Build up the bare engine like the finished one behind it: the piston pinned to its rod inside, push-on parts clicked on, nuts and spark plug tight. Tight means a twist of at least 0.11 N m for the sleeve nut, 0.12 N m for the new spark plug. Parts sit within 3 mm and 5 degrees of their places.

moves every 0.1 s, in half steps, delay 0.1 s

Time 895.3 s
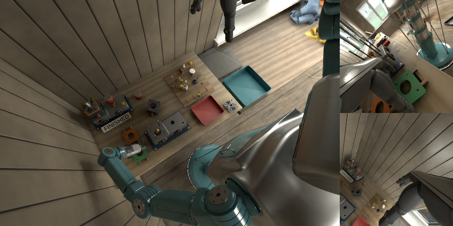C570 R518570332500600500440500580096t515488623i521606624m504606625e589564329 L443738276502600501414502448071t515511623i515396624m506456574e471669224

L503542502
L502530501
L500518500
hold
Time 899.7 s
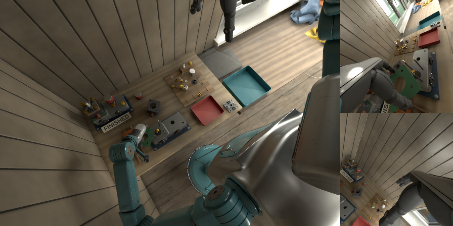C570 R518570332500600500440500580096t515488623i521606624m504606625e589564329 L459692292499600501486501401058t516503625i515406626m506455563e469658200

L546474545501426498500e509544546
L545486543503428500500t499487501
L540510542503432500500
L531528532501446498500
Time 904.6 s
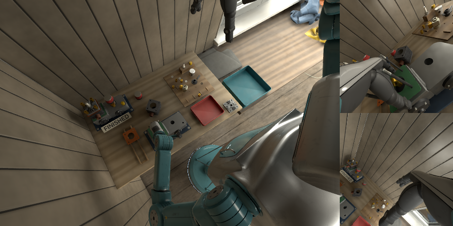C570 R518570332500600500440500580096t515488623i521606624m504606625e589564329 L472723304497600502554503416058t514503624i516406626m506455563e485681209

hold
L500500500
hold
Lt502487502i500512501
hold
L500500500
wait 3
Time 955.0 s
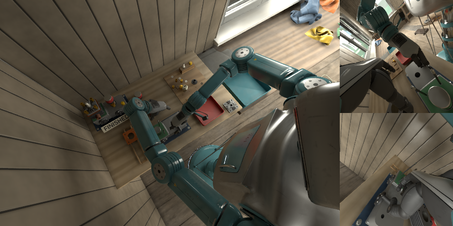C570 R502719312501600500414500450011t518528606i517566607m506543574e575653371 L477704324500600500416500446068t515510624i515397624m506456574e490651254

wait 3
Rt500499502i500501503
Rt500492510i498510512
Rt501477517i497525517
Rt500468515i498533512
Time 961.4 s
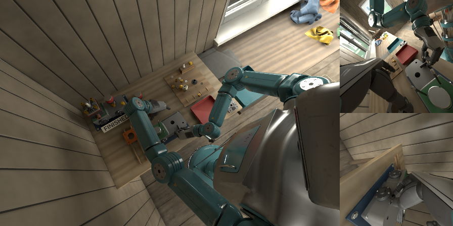C570 R504728308470579554412500452001t516535625i516560626m506544574e572670356 L477704324500600500416500446068t515510624i515397624m506456574e490651254

Rt500505498i501495498m500500498
Rt501509497i501492497m500500497
R498494499m500500497
R498486499m500500497
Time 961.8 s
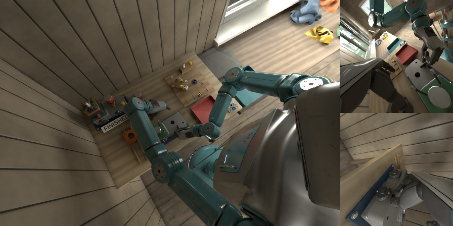C570 R504728308471579554412500452000t515536624i516558625m506544572e572670356 L477704324500600500416500446068t515510624i515397624m506456574e490651254

R493476487m500500497e484490498
R485472470m500500497e471492485
R477472456500498500500m500500497e464496471
R469476452e462498464
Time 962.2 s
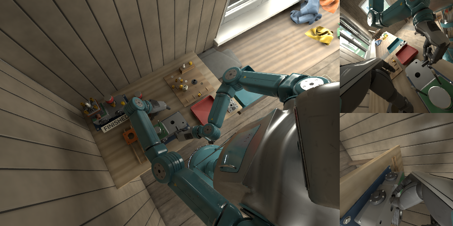C570 R502723303470579554412500452000t515536624i516558625m507544569e569669355 L477704324500600500416500446068t515510624i515397624m506456574e490651254

R461482456500498500500m500500497
R454488461500496500500
R450490463499494502500m500500497
R449492464499494502500
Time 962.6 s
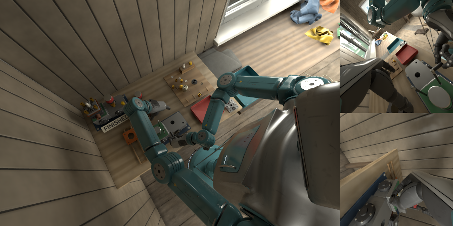C570 R493719295469579554414500450000t515536624i516558625m507544566e561668347 L477704324500600500416500446068t515510624i515397624m506456574e490651254

R450494470500494500500m500501497
R453494475500494500500
R460496489e478484483
R473498504
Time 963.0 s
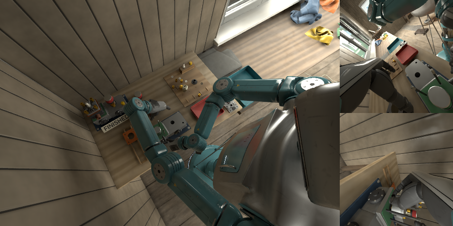C570 R483718289467579552416500446000t515536624i516558625m507545563e555667340 L477704324500600500416500446068t515510624i515397624m506456574e490651254

R484500513
R491500511
hold
hold
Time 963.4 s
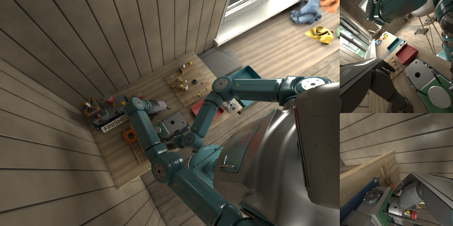C570 R480718290467579552416500446000t515536624i516558625m507545563e553665340 L477704324500600500416500446068t515510624i515397624m506456574e490651254

hold
hold
hold
hold
hold
R499500502
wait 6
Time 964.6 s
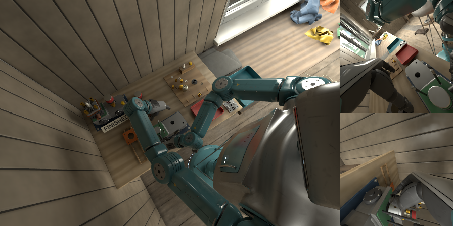C570 R480718291467579552416500446000t515536624i516558625m507545563e554665340 L477704324500600500416500446068t515510624i515397624m506456574e490651254

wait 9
R500500503
R499500504
R498500506502498501500
R498500506
R499500507
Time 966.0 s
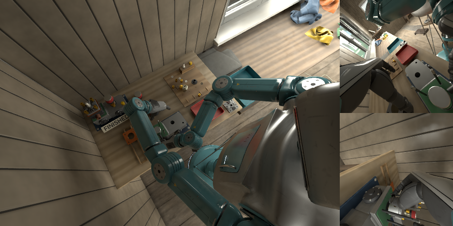C570 R479718292466578552416500446000t515536624i516558625m507545563e554665341 L477704324500600500416500446068t515510624i515397624m506456574e490651254

R497500507
R495500509
R494500511
R494500511t502508498
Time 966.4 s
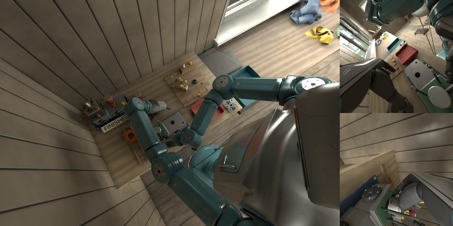C570 R479718293466578552416500445000t515536624i516558625m507545563e554664342 L477704324500600500416500446068t515510624i515397624m506456574e490651254

R493500509
R493500509
R495500509
R497500507
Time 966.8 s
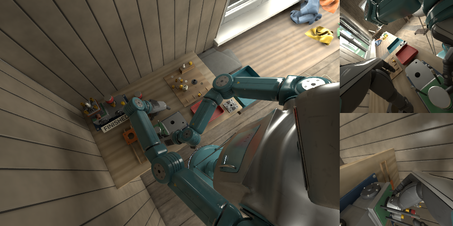C570 R477718295466578552416500445000t516536624i516558625m507545563e554664342 L477704324500600500416500446068t515510624i515397624m506456574e490651254

R496500505
hold
hold
R500498500
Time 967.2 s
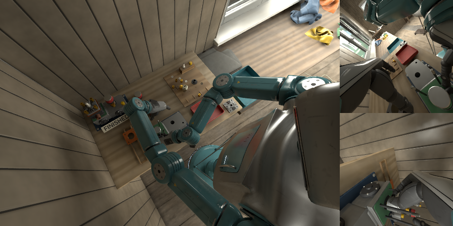C570 R477718296466578552416500445000t516536624i516558625m507545563e554664343 L477704324500600500416500446068t515510624i515397624m506456574e490651254

hold
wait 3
Rt501504499i501496499
Rt500501500i500499500
Rt500499500i500501500
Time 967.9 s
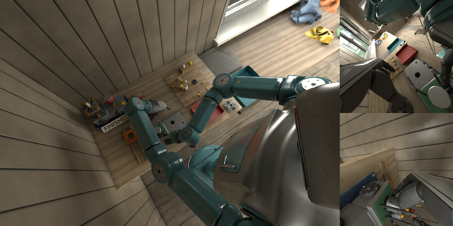C570 R477718296466578552416500445001t516536624i516559625m507545563e554664343 L477704324500600500416500446068t515510624i515397624m506456574e490651254

Rt500498500i500501500
Rt500498500i500502500
Rt500498500i499503500
Rt500498500m500500501
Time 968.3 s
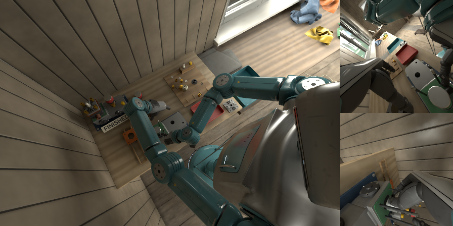C570 R477718296466578552416500445004t516534625i516561626m507545563e554664343 L477704324500600500416500446068t515510624i515397624m506456574e490651254

Rt500498500i500501500m500500502
Rm500499507
Rt499499500m500499504
R501500498m499499507
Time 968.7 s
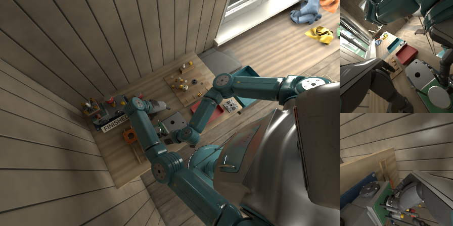C570 R477718296466578552416500445006t516532625i516563626m507544567e554664343 L477704324500600500416500446068t515510624i515397624m506456574e490651254

R506500492m499500505
R507500488t500499500m500500505
R507502488
R505502494m500500502
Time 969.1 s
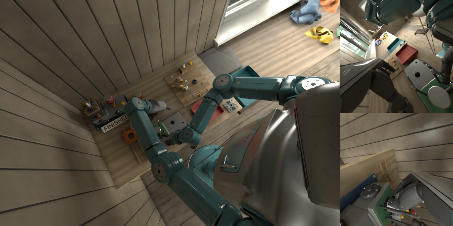C570 R478718295466578552416500445007t515531625i516563626m506544573e554664342 L477704324500600500416500446068t515510624i515397624m506456574e490651254

R502500497501500498500
hold
hold
hold
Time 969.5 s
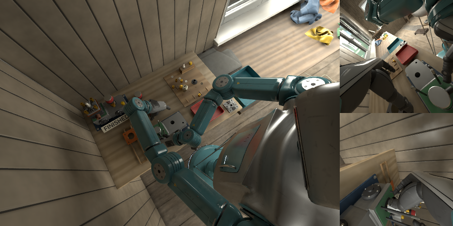C570 R478718294466578553416501445007t515531625i516563626m506544574e554664342 L477704324500600500416500446068t515510624i515397624m506456574e490651254

hold
R508500499501500498500t500498500i499502500
R516500500504500498500t500494500i499507500
R520500503507500495500t500494500
R521500509508500493500
R515500510
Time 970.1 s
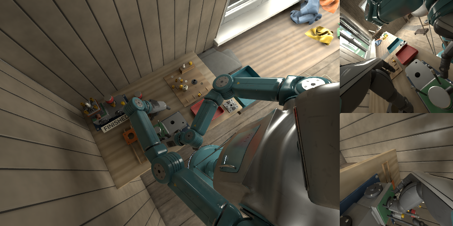C570 R480718294467577554416502445012t515527625i515566626m506544574e554664342 L477704324500600500416500446068t515510624i515397624m506456574e490651254

R511502506502500497500
hold
hold
hold
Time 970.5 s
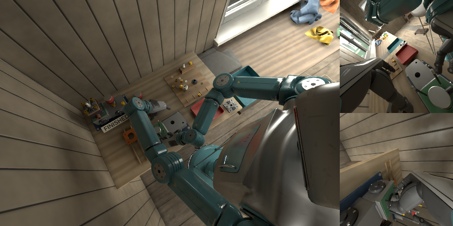C570 R483718296470577557416507446017t515525625i515569626m506544574e555664343 L477704324500600500416500446068t515510624i515397624m506456574e490651254

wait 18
R499500502
R498500503
R496500505
R497500507
R495498509
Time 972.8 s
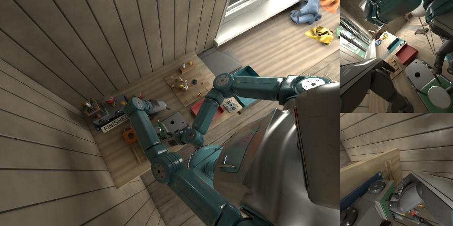C570 R483718296470577556416507446017t515525625i515569626m506544574e555664343 L477704324500600500416500446068t515510624i515397624m506456574e490651254

R494498511
R493498509
R493500509
R494498511
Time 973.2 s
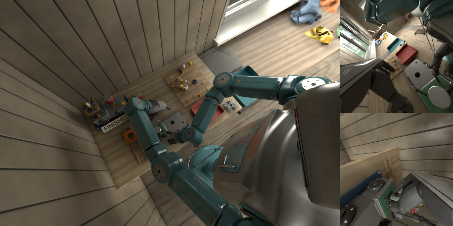C570 R482718298470577557416507446017t515525625i515569626m506544574e555663344 L477704324500600500416500446068t515510624i515397624m506456574e490651254

R494498511
R495498509
R494500508
R494500508e496490502
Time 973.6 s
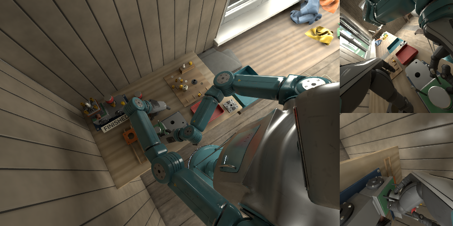C570 R481717300470577557416507445017t515525625i515569626m506544574e555663345 L477704324500600500416500446068t515510624i515397624m506456574e490651254

R494500508
R495500509
R494502511i500501500
hold
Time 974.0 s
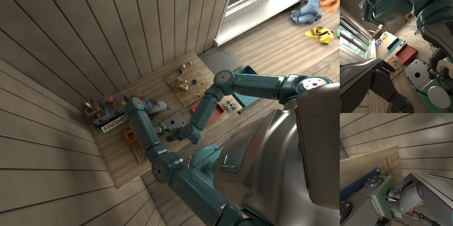C570 R480717301469577556417507445016t515525625i515568625m506544574e555661346 L477704324500600500416500446068t515510624i515397624m506456574e490651254

R499500502500500500500
R502502501i499503500
R502502501500502500500
Ri499503500
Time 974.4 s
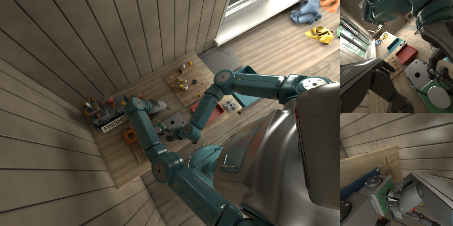C570 R480717301469577556417507445016t515525625i516568625m506544574e555661346 L477704324500600500416500446068t515510624i515397624m506456574e490651254

hold
hold
Ri499502501
hold
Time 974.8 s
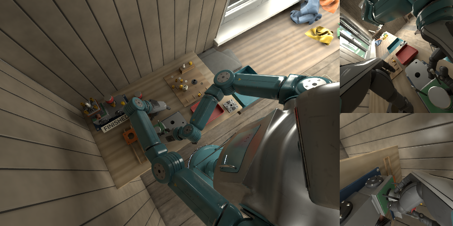C570 R480717301469577556417507445017t515525625i515569625m506544574e555662346 L477704324500600500416500446068t515510624i515397624m506456574e490651254

R501502498503502500500
R507502488
R513496477
R518478471i500499500
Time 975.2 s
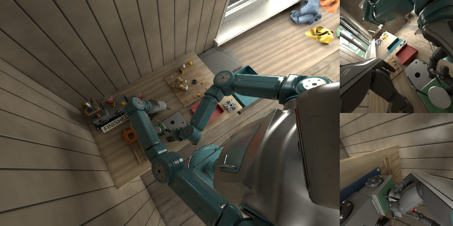C570 R481717300470576557416507446017t515525625i515571626m506544574e555662345 L477704324500600500416500446068t515510624i515397624m506456574e490651254

R518464474502502501500
R513458480
R507462488
R502474494
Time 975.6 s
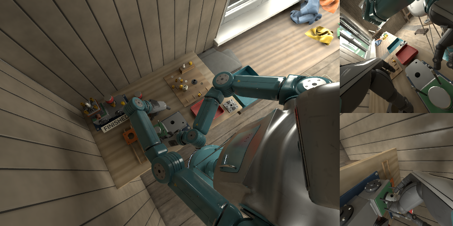C570 R484711295470576558416507447017t515525625i515570626m506544574e553661344 L477704324500600500416500446068t515510624i515397624m506456574e490651254

R501486498
hold
hold
hold
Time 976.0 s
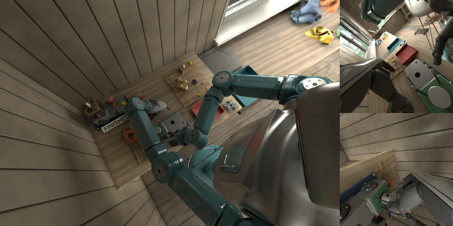C570 R485708294470576558416507447017t515525625i515570626m506544574e553660344 L477704324500600500416500446068t515510624i515397624m506456574e490651254

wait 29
Rt500499500i500501500
Rt500492501i501509501m500501507
Rt500480502i500522501m498511532
Rt500470500i503529499m497540548
Rt500471497i505525497m496553541
